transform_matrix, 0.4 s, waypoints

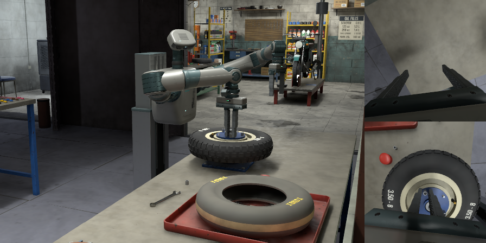R 502 -415 913, 0 0 -100, -98 21 0, 22. L 554 258 1015, 0 -1 -100, -24 -97 1, 114. Base. Camera 1076 -2226 1354, -40 89 -20, 91 41 0
right matrix: -0.210 -0.978 0.002 0.502 -0.978 0.210 0.004 -0.415 -0.004 -0.001 -1.000 0.913; gripper: 0.022
left matrix: 0.970 -0.245 -0.002 0.554 -0.245 -0.970 -0.007 0.258 0.000 0.007 -1.000 1.015; gripper: 0.114
base: 0.000 0.000 0.000

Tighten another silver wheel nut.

right matrix: 0.738 -0.675 0.006 0.502 -0.675 -0.738 0.004 -0.415 0.002 -0.007 -1.000 0.913
left matrix: 0.970 -0.245 -0.002 0.554 -0.245 -0.970 -0.007 0.258 -0.001 0.007 -1.000 1.015
